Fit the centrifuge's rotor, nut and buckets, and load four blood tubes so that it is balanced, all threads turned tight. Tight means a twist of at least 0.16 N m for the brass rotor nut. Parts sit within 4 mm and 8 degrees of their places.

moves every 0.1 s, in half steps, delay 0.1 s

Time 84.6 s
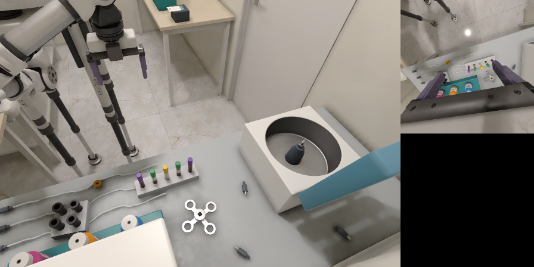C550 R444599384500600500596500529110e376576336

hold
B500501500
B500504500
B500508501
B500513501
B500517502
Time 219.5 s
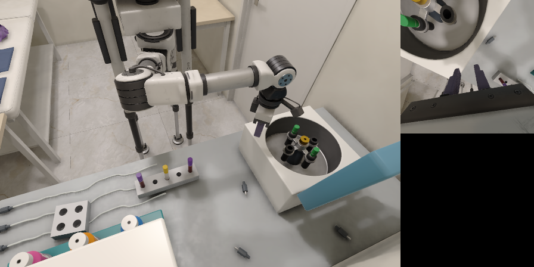C550 R545642374500600500460500408032e459589361

R395500475
R395500475
R397500477
R397504477
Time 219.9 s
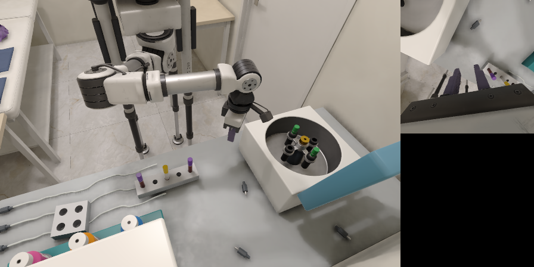C550 R523642369500600500460500408032e436590364

R397508475
R399518475500502500500
R405532476
R422552482
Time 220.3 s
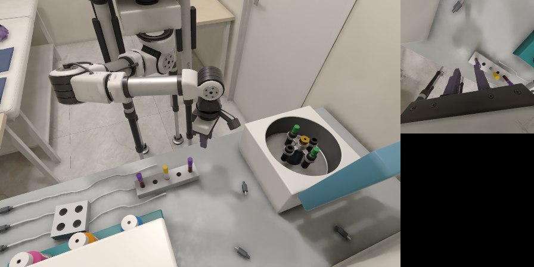C550 R499646363501600500459500409032e409596374

R444564487
R470560493
R488546496e488530502
R498526500
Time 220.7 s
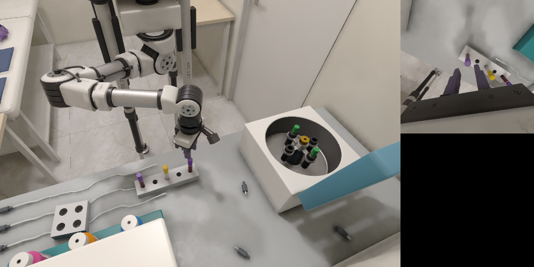C550 R491657361500600500459500409032e402602377

hold
hold
hold
R500516500
R498532500
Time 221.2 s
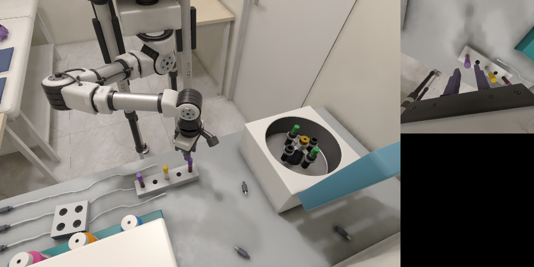C550 R491659361500600500459500409032e402605377

R498538500
R500536500
R500532500
R500526500
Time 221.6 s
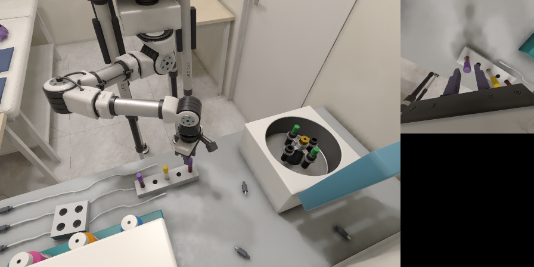C550 R491667361500600500459500409032e402609376

R500514500
hold
hold
R500500500500500500481
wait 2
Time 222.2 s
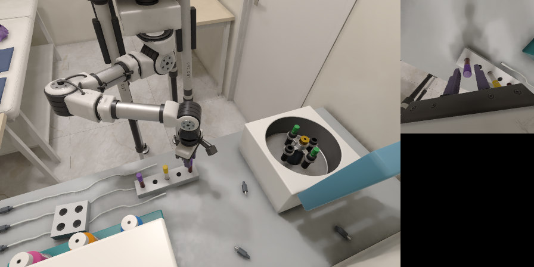C550 R491670361500600500459500409032e402610376

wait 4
R500500500500500500494
hold
hold
R500478500
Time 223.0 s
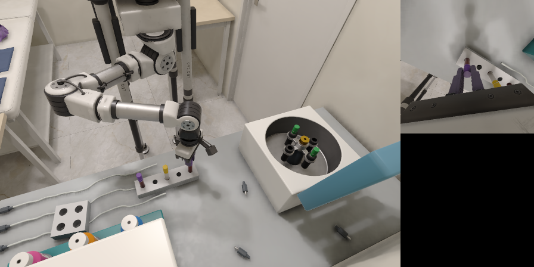C550 R491670361500600500459500409017e402610376

R500452500
R502422500
R506404502
R518396504
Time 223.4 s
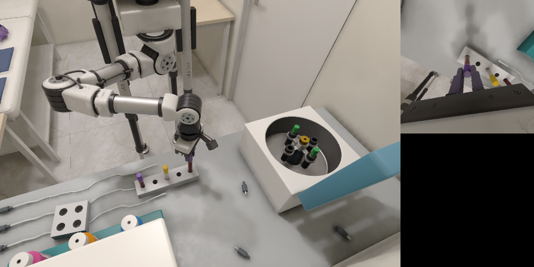C550 R491658361500600500459500409017e403602377

R530398505
R546406507
R562414508
R576426510
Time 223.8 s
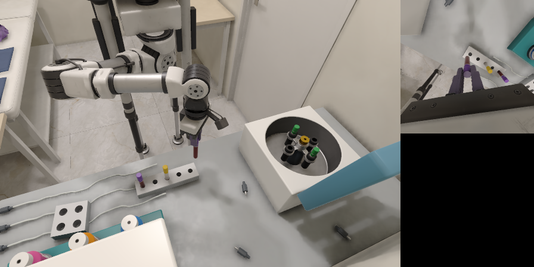C550 R497639362500600500459500409017e409593375

R586438510500498500500
R594452512
R600462513
R604472513e601478477
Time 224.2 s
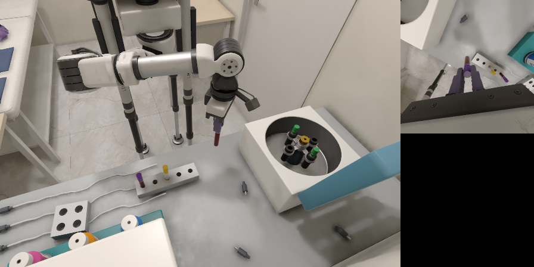C550 R518624365500600500460500408017e432581369

R606482513
R606490513
R606494515
R606496515e610520487
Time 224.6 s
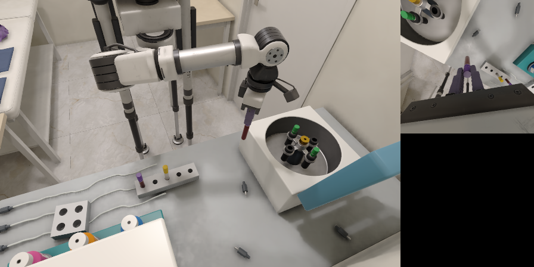C550 R537621367499600500460500408017e449579366

R608498513e612528491
R608502513e608516505
R608500513
R608500513
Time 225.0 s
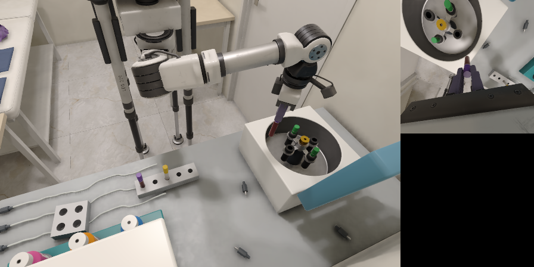C550 R563620371499600500460500408017e479582367

R608500513500500498500
R606504513
R604506513
R596520509
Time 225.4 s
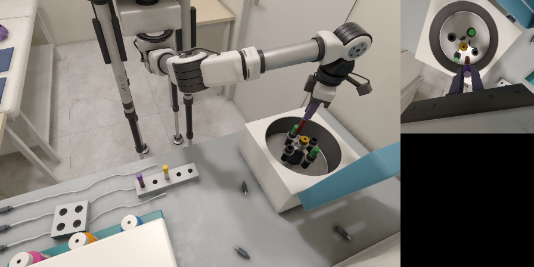C550 R586621374499600501460500409017e502584376

R580534508
R550540503
R524538499
R506524498
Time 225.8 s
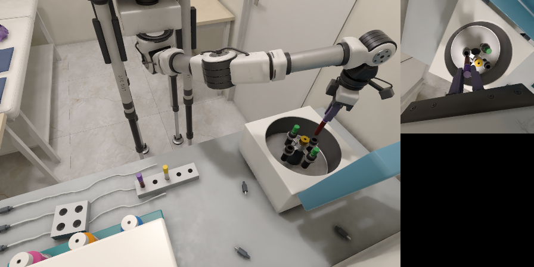C550 R600626376499600500460500408017e512588382

hold
hold
hold
R500506498
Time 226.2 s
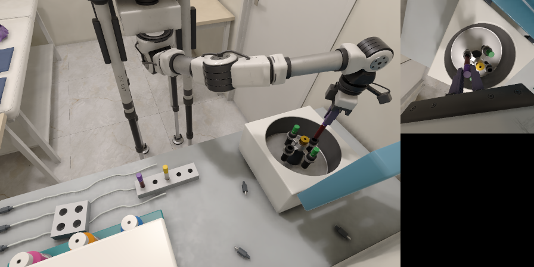C550 R601629376500600500460500408017e513589381

R502512498
R502516500
R500516500
R500514500
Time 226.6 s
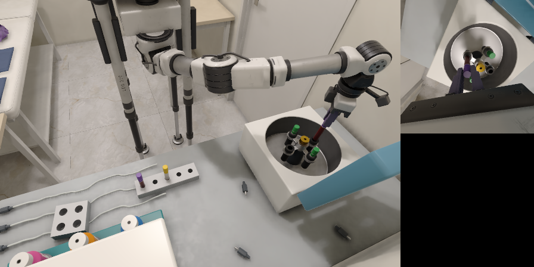C550 R601632376500600500460500408017e513590381

R500512500
R500508500
hold
hold
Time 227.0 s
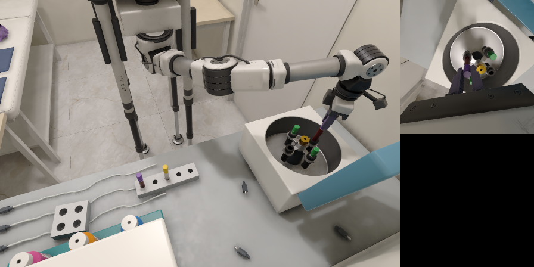C550 R601634376500600500460500408017e512591380

hold
R500520500
R500542500
R500558498
R502558500
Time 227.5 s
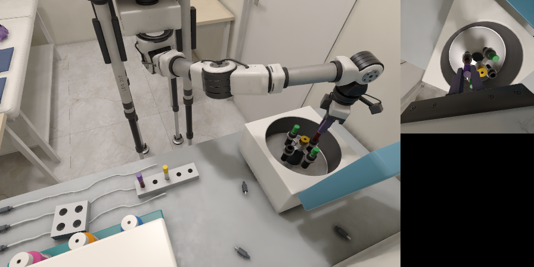C550 R601642376500600500460500408017e512594378

R500548500
R500534500500500500512
R500516500
hold
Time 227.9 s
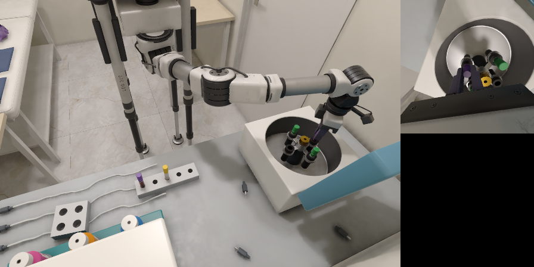C550 R601649376500600500460500408017e511598377

R500500500
hold
hold
hold
hold
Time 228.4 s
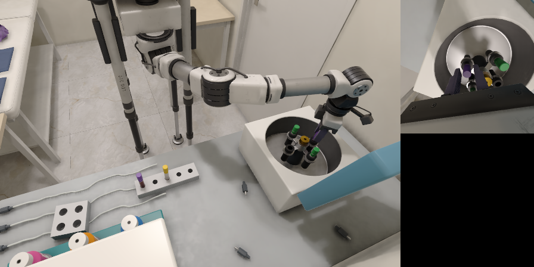C550 R601649376500600500460500408029e511598377

hold
R500478500
R498460500
R488462498
R472478495500500500503
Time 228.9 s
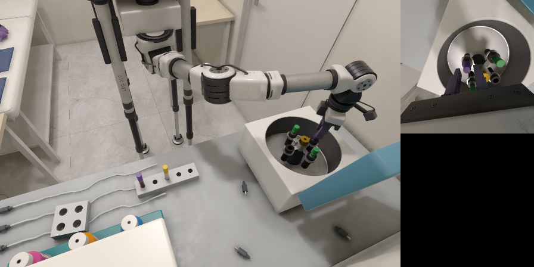C550 R601644376500600500460500408029e511596377

R442490488
R414496482
R395498479
R389498479
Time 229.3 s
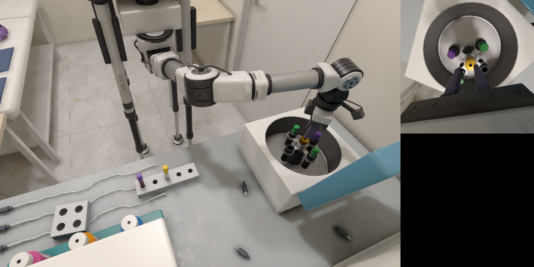C550 R587642373500600500460500408032e500593371

R387500479
R387500477
R385502477
R385502477
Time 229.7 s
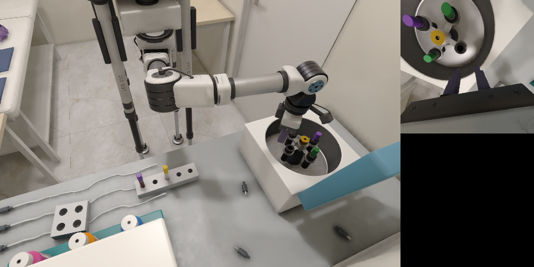C550 R560642368501600500460500408032e470590362

R385500477e390504493
R387500477e390508499
R387502477e390508507
R385502477e392508515
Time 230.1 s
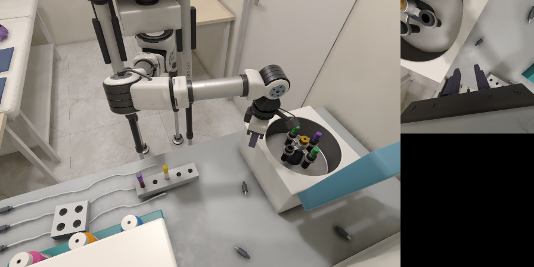C550 R539642363501600500460500408032e452591361

R385500479
R385500479
R387500477500500502500
R389500477
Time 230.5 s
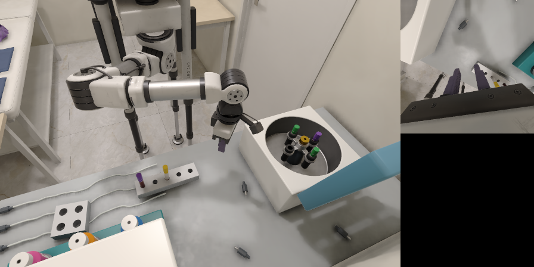C550 R512642358501600500460500408032e422594367

R387500479
R387500479
R387500477
R387500477
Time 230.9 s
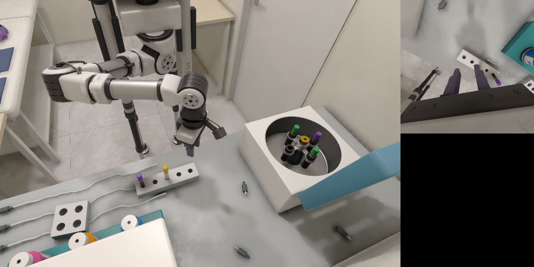C550 R488642353500600500460500408032e402597379

R387502477e426494574
R389504479e434488576
R389514479500502502500
R393528479
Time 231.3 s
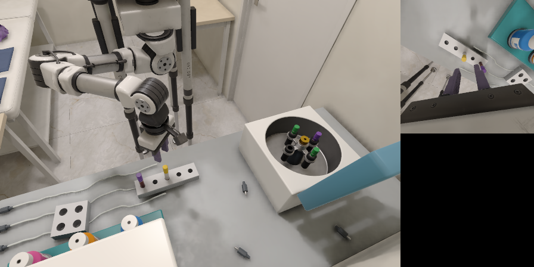C550 R467642349500600500460500408032e390597390

R412552482
R434566486
R462564491
R484550496
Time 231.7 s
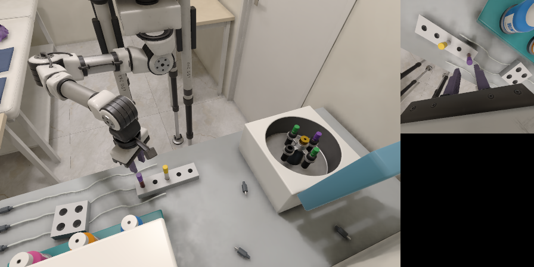C550 R449655345500600501459501409032e380607402

R498528500
R500510500
hold
hold
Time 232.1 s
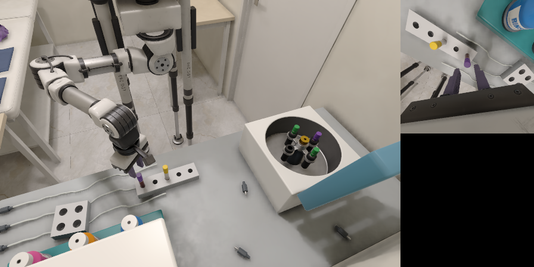C550 R449659345500600500459500409032e380608402

R502516500
R502532500
R502538500
R500536498
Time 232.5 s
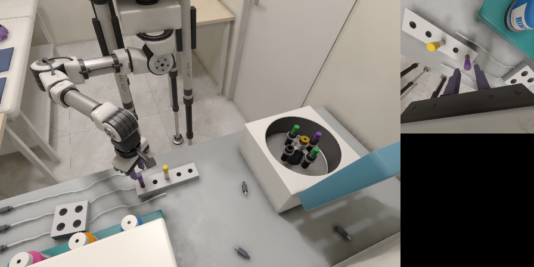C550 R449663345500600500459500409032e380610402

R500532500
R500526500
R500514500
R500504500
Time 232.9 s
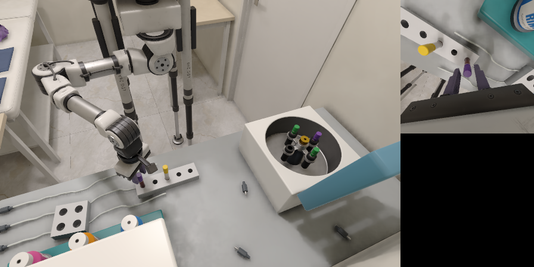C550 R449670345500600500459500409032e379613402

hold
R500500500500500500481
hold
hold
hold
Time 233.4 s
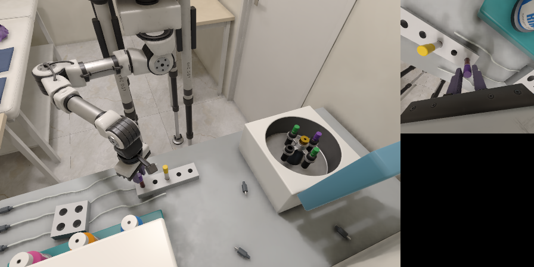C550 R449670345500600500459500409017e379613402

hold
hold
R500500500500500500494
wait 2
R500476500
R500448500
R504420502
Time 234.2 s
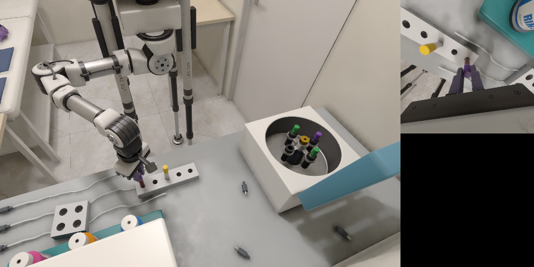C550 R449666345500600500459500409017e379613402

R508400502
R520392503
R534394505
R550404509
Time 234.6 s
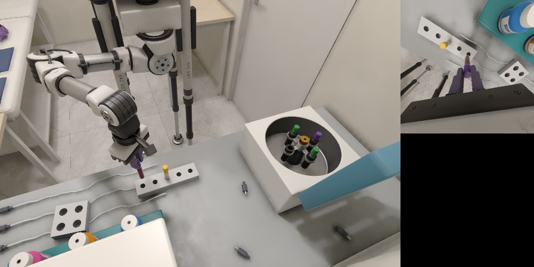C550 R453643346500600500459500409017e383599400

R566414512
R582426514
R592440516
R600454515
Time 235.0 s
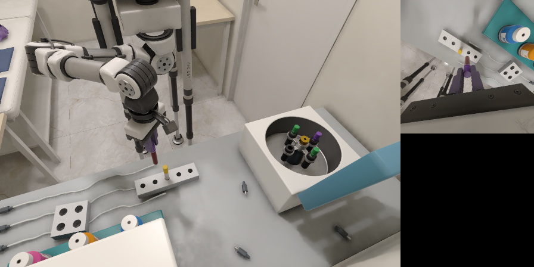C550 R470626348499600500459500409017e393588392

R604466517
R609476519500498498500
R611484519
R610490517e583482450
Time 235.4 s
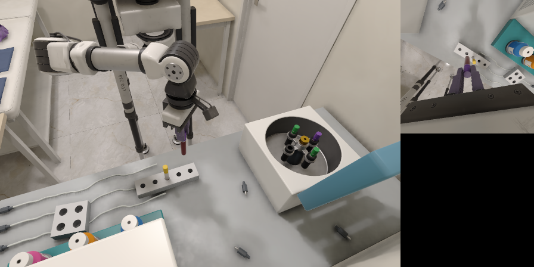C550 R493621352500600500460500408017e409580381

R610496517e588508440
R610498517e593512444
R613500519
R613500519
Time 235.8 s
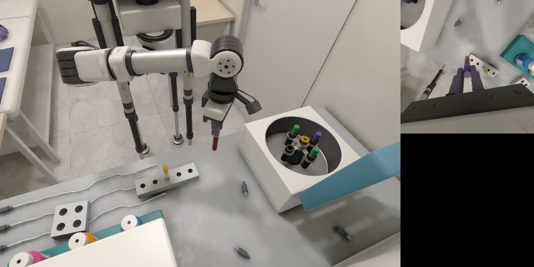C550 R513620356500600501460500408017e424580372

R611500519e601492475
R611500519e605516469
R611500519e609520475
R612500517e608508489
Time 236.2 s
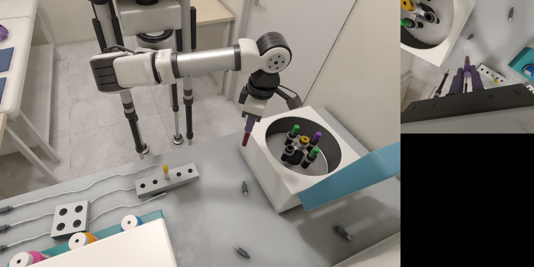C550 R540620361499600501460500408017e452581365

R610500517e608500501
R611500519
R608506517
R600518515
